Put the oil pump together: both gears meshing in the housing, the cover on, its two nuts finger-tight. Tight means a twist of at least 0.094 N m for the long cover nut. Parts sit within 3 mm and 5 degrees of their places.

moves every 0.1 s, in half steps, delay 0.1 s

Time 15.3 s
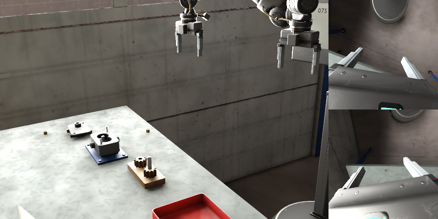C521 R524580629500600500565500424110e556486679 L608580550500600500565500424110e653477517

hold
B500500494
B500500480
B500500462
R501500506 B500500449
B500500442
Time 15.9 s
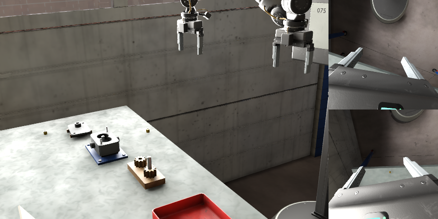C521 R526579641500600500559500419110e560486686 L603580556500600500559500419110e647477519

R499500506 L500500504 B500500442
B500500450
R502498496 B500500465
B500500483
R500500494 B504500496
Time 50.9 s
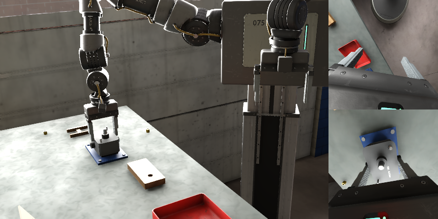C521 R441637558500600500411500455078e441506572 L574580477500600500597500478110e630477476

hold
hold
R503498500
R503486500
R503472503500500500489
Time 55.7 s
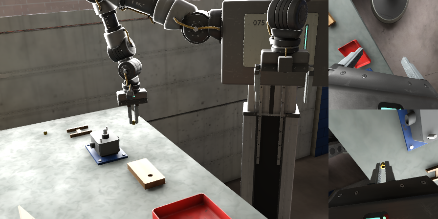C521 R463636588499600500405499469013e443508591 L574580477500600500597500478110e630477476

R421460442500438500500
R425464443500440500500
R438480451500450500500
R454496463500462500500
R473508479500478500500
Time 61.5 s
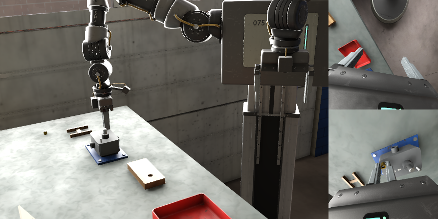C521 R442634571500600500530500405022e445505593 L574580477500600500597500478110e630477477

hold
hold
hold
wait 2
R500500500500452500500
R500500500500402500500
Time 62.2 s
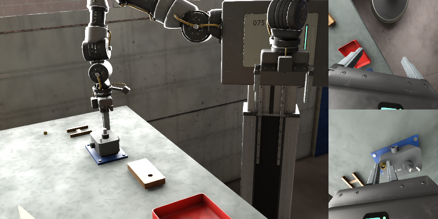C521 R442634571500600500530500405020e445505593 L574580477500600500597500478110e630477477

R500498500500386500500
R501498501500386500500
R501500501500384500500
R500500500500384500500
R500500500500386500500
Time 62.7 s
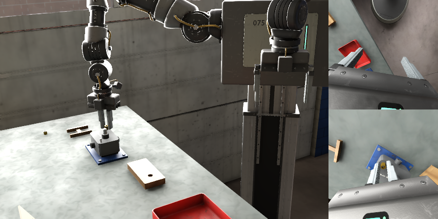C521 R442634571500600500597500475020e445505591 L574580477500600500597500478110e630477477

R501500499500386500500
R501498499500386500500
R500498500500386500500
R501500501500384500500
R501500501500386500500
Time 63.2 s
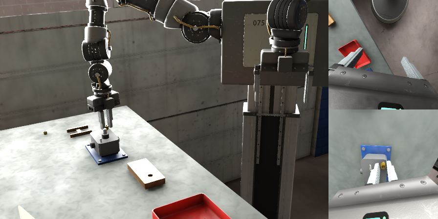C521 R442634571501600500567499575020e445504589 L574580477500600500597500478110e630477477

R500500500500384500500
R500500500500386500500e498496486
R500498500500386500500
R500498500500384500500
R500500500499386501500
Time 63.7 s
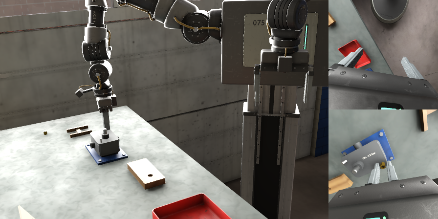C521 R442634571500600501464499593020e444503586 L574580477500600500597500478110e630477476

R500500500500386500500
R500498500500384500500
R500498500500386500500
R500500500500386500500
R500500500500384500500
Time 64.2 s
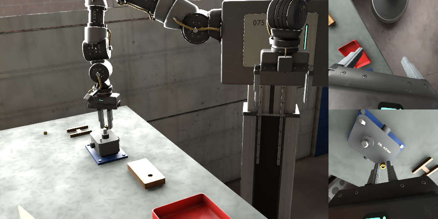C521 R442634571499600500401499512020e444502585 L574580477500600500597500478110e630477476

R501500501500384500500
R501500501500392500480
R501498499500434500500
R501498499500478500500
hold
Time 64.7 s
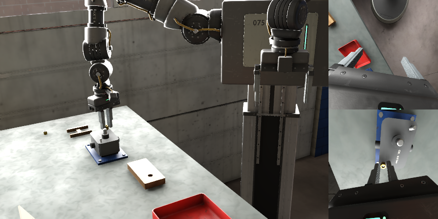C521 R442634571499600500432499427017e444502583 L574580477500600500597500478110e630477476

R500500500
hold
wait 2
R500500500500548500500e499500496
R500500500500596500500
R500500500500612500500
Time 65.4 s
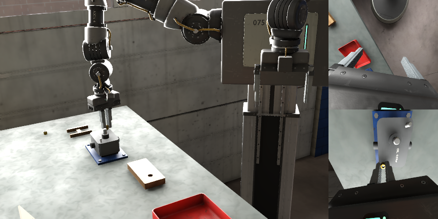C521 R442634571499600500416499445012e444502583 L574580477500600500597500478110e630477476

R500500500500614500500
R500500500500616500500
R500500500500616500500
R500500500500616500500
R500500500500614500500
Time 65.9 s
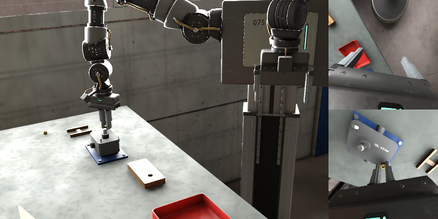C521 R442634571500600500413500549012e444503585 L574580477500600500597500478110e630477476

R500500500499614501500
R500500500499614501500
R500500500500616500500
R500500500500614500500
R500500500500614500500e500502500
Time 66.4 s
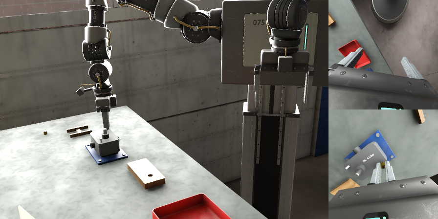C521 R442634571500600500503500600012e445503588 L574580477500600500597500478110e630477476

R500500500500616500500
R500500500500616500500
R500500500500616500500
R500500500500614500500
R500500500500614500500
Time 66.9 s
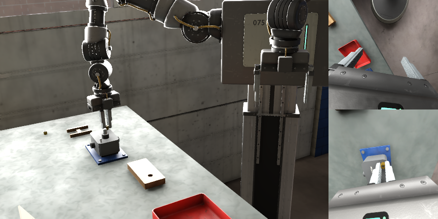C521 R442634571500600500590500544012e445504589 L574580477500600500597500478110e630477476

R500500500500616500500
R500500500500616500500
R500500500500614500500
R500500500500614500500
R500500500500614500500
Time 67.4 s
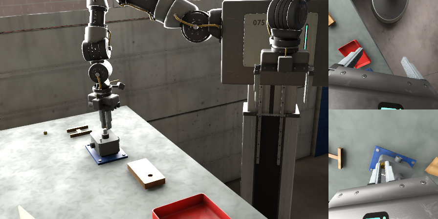C521 R442634571500600500580500441012e445505592 L574580477500600500597500478110e630477476

R500500500500608500500
R500500500500566500500
R500500500500522500510
R500500500500504500508
hold
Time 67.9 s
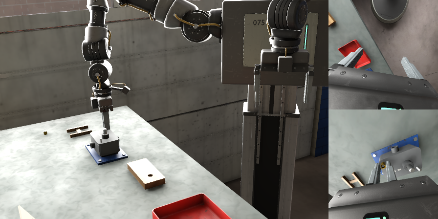C521 R442634571500600500530500405022e445505593 L574580477500600500597500478110e630477476

hold
hold
hold
R501500501500450500500
R501500501500402500500
R500500500500388500500
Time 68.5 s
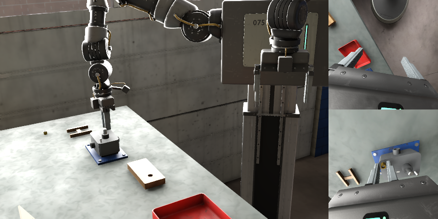C521 R442634571500600500554500416020e445505593 L574580477500600500597500478110e630477476

R501500499500386500500
R501500499500384500500
R500498500500386500500
R500498500500384500500
R500500500500386500500e499496484
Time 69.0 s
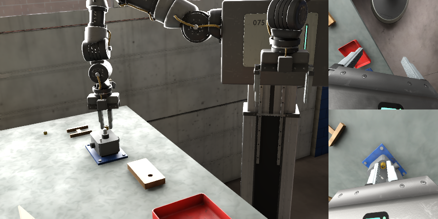C521 R442634571500600500600500508020e445505591 L574580477500600500597500478110e630477476

R500500500500386500500
R501500501500386500500
R500500500500386500500
R500500500500386500500
R500498500500386500500
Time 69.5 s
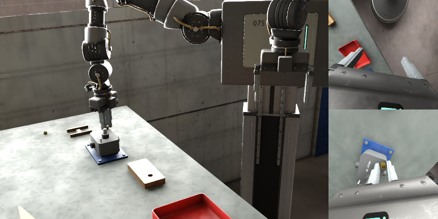C521 R442634571500600501539499592020e445504588 L574580477500600500597500478110e630477477

R500498500500386500500
R500500500500384500500
R500500500500386500500
R500500500500384500500
R500500500500384500500
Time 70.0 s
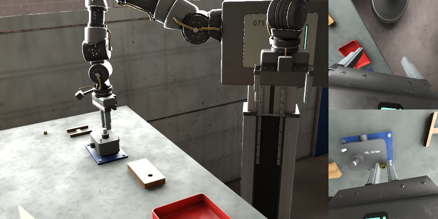C521 R442634571500600501436499577020e444503586 L574580477500600500597500478110e630477477

R501500501500386500500
R501498501500386500500
R501498499500386500500e499496487
R501500499500386500500
R500500500500384500500
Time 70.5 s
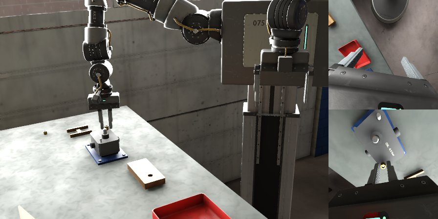C521 R442634571499600500402499479020e444503584 L574580477500600500597500478110e630477477

R500500500499392499480
R501500501500434500500
R501500501500478500500
hold
hold
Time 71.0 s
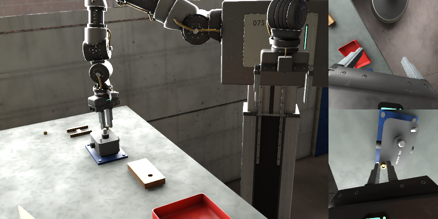C521 R442634571500600499433499426020e444502583 L574580477500600500597500478110e630477477

hold
hold
hold
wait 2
R500500500500548500500
R500500500500596500500
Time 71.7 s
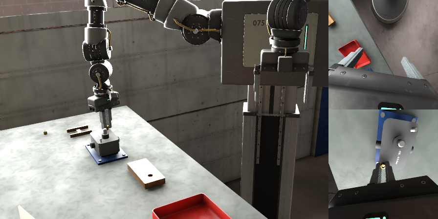C521 R442634571500600499433499426013e444502583 L574580477500600500597500478110e630477477

R500500500500614500500
R500500500500614500500
R500500500500614500500
R500500500500614500500
R500500500500616500500e500500500
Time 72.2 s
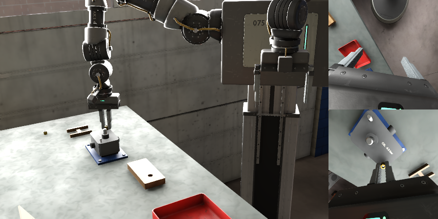C521 R442634571500600500402500518012e444503585 L574580477500600500597500478110e630477477

R500500500500614500500
R500500500500614500500
R500500500500616500500
R500500500500616500500
R500500500500616500500
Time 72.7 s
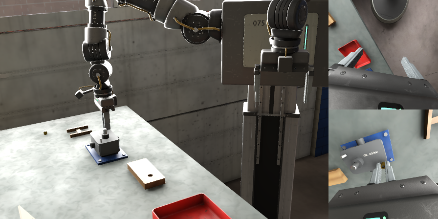C521 R442634571500600500470500595012e444503587 L574580477500600500597500478110e630477477

R500500500500616500500
R500500500500616500500
R500500500500616500500
R500500500500614500500
R500500500500614500500
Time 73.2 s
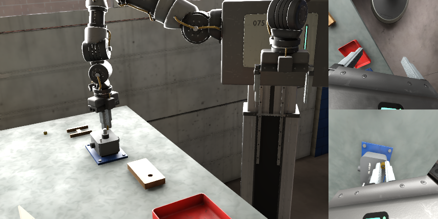C521 R442634571500600500572500570012e445504589 L574580477500600500597500478110e630477477

R500500500500614500500
R501500501500614500500
R501500501500614500500
R500500500500614500500
R500500500500616500500
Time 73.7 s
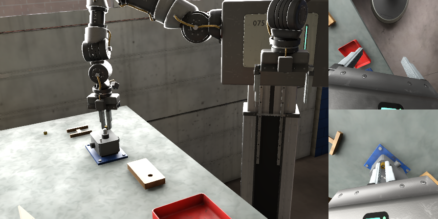C521 R442634571500600500595500470012e445505592 L574580477500600500597500478110e630477477

R500500500500616500500
R500500500500608500500
R500500500500566500500
R500500500500524500510
R500500500500504500508
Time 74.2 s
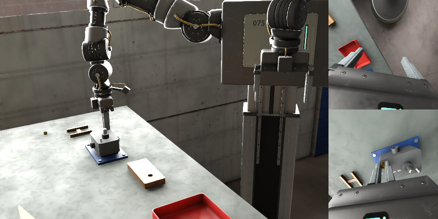C521 R442634571500600500532500405012e445506594 L574580477500600500597500478110e630477477

hold
hold
hold
hold
R501498501500450500500e499494490
R501498501500402500500
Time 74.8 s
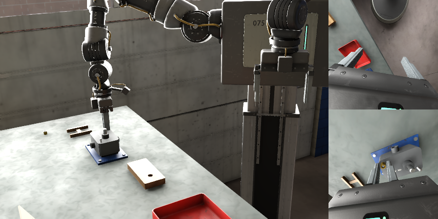C521 R442634571500600500530500405020e445506594 L574580477500600500597500478110e630477477

R501500499500388500500
R501500499500386500500
R500500500500384500500
R500500500500384500500
R500498500500386500500
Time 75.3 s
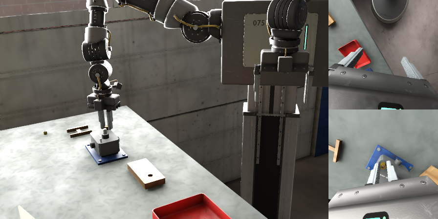C521 R442634571500600500597500476020e445505591 L574580477500600500597500478110e630477477

R500498500500386500500
R500500500500386500500
R501500501500384500500
R501500501500384500500
R500498500500386500500
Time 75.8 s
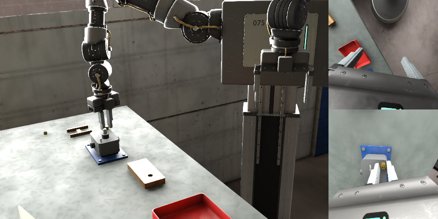C521 R442634571500600500566499575020e445504589 L574580477500600500597500478110e630477477

R500498500500386500500
R501500499500386500500
R501500499500384500500
R500500500500386500500e499496487
R499498501500386500500
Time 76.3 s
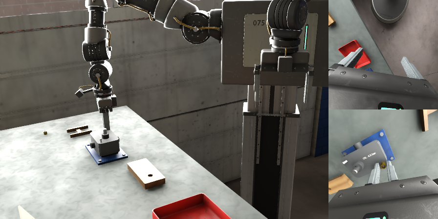C521 R442634571500600501465499594020e444504587 L574580477500600500597500478110e630477477

R500498500500386500500
R500498500500384500500
R500500500500386500500
R500500500500386500500
R503500500499386499500
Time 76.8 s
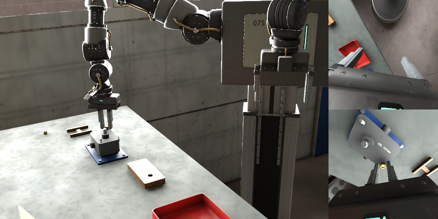C521 R442634571499600500401499512020e444503584 L574580477500600500597500478110e630477477

R501498501499384499500
R500498500500392500480
R500500500500432500500
hold
hold
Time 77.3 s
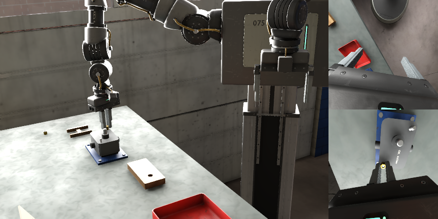C521 R442634571500600500432500427013e444502583 L574580477500600500597500478110e630477477

R500500500500500500500
hold
hold
R500500500500550500500
R500500500500598500500e499502499
R500500500500614500500
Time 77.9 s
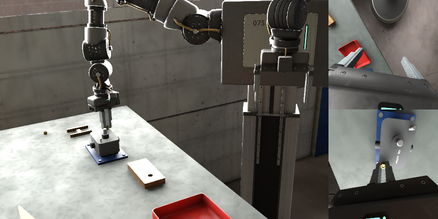C521 R442634571500600500423500436012e444502584 L574580477500600500597500478110e630477477

R500500500500614500500
R500500500500614500500
R500500500500614500500
R500500500500614500500
R500500500500616500500
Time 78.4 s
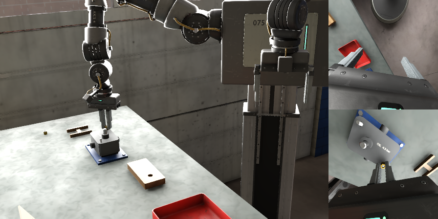C521 R442634571500600500408500539012e444503585 L574580477500600500597500478110e630477476

R500500500500616500500
R500500500500616500500
R500500500500614500500
R500502500500614500500
R500502500500614500500
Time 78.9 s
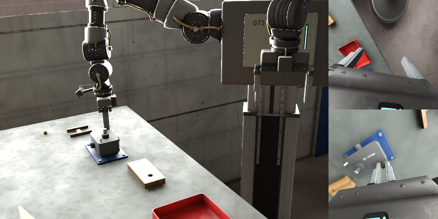C521 R442634571500600500492500600012e444504588 L574580477500600500597500478110e630477476

R500502500500614500500
R500502500500616500500
R500502500500616500500
R500502500500614500500
R501502501500614500500e500502500
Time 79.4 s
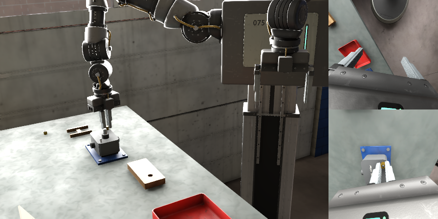C521 R442634571500600500585500553012e445504590 L574580477500600500597500478110e630477476

R500502500500616500500
R500502500500614500500
R500502500500616500500
R500502500500616500500
R500502500500614500500
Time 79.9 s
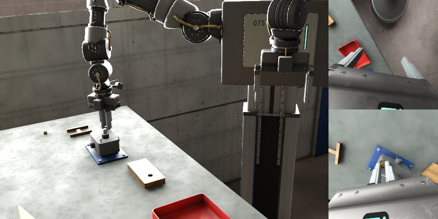C521 R442634571500600500586500450012e445505591 L574580477500600500597500478110e630477477

R500502500500606500500
R500502500500568500500
R500500500500524500510
R500500500500504500508
hold
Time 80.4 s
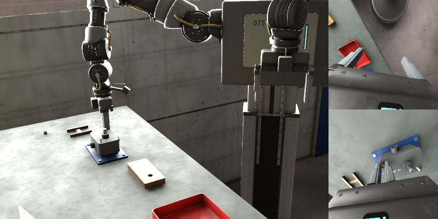C521 R442634571500600500530500405012e445506593 L574580477500600500597500478110e630477477

hold
hold
hold
R501500501500450500500
R501500501500402500500
R500500500500386500500
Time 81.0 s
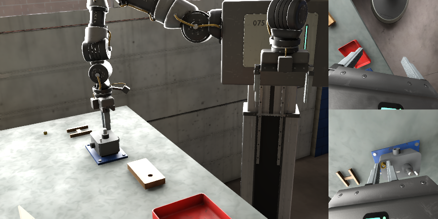C521 R442634571500600500553500415020e445506593 L574580477500600500597500478110e630477477

R501500499500386500500
R501500499500386500500
R500500500500384500500
R500500500500384500500
R500500500500384500500
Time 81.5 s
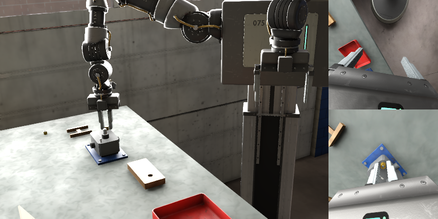C521 R442634571500600500600500508020e445505591 L574580477500600500597500478110e630477477

R500500500500386500500
R500500500500386500500
R501500501500384500500
R501500501500386500500e498496486
R500500500500386500500
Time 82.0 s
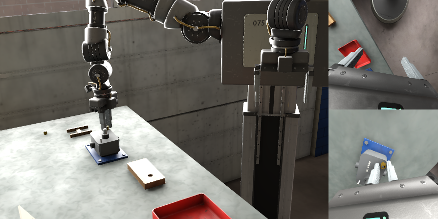C521 R442635571500600500539500592020e444505589 L574580477500600500597500478110e630477477

R500500500500384500500
R500498500500386500500
R500498500500384500500
R500500500500384500500
R500500500500386500500
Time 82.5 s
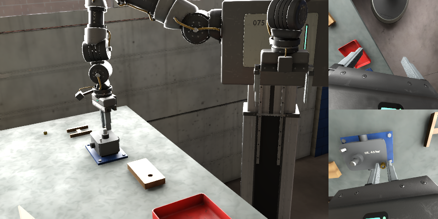C521 R442634571500600501436499577020e444504586 L574580477500600500597500478110e630477476

R500500500500386500500
R501500499500384500500
R501500499500386500500
R501500501500384500500
R501500501500386500500
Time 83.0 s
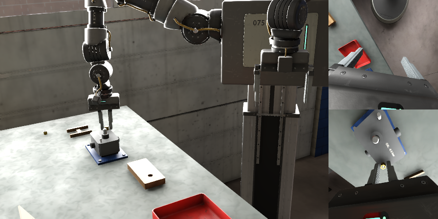C521 R442635571499600500402499479020e444503584 L574580477500600500597500478110e630477476

R500498500500394500480
R500498500500434500500
hold
hold
hold
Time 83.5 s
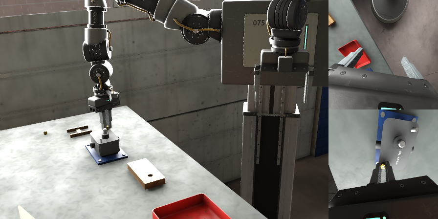C521 R442634571499600500433499426013e444503583 L574580477500600500597500478110e630477476

hold
R500500500500544500500e499500496
R500500500500590500500
R500500500499606499500
R500500500500608500500
R500500500500608500500
